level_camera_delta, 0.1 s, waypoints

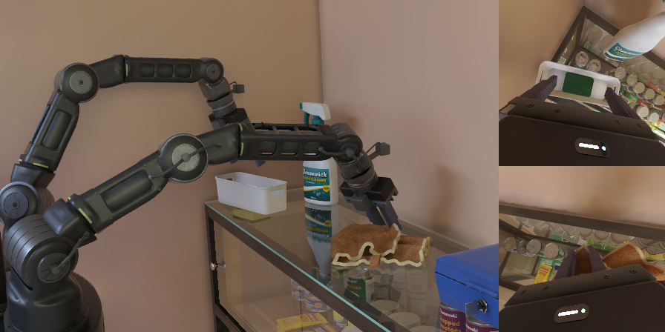R 281 471 1621, 40 82 40, 71 -1 -70, 30. L -31 360 1971, 32 93 18, 60 -5 -80, 110. Camera 490, -1 19 98, 100 6 0

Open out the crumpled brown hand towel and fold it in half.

R500506498500500502496 L500501500501499500500
